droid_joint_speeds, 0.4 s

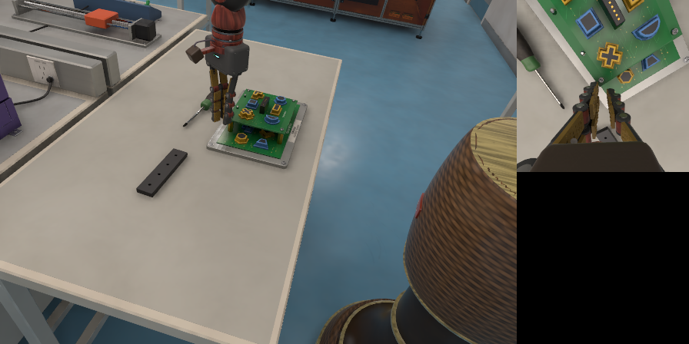R joints -1 35 28 77 0 41 112, 684 11 72, 0 -1 -100, -93 36 0, 13. Torso joints 261. Camera 335 660 531, 27 -71 -65, -90 -43 11

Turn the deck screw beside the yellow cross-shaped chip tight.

[0.11, -0.01, 0.01, 0.02, 0.00, -0.01, -0.11, 0.90, 0.000]
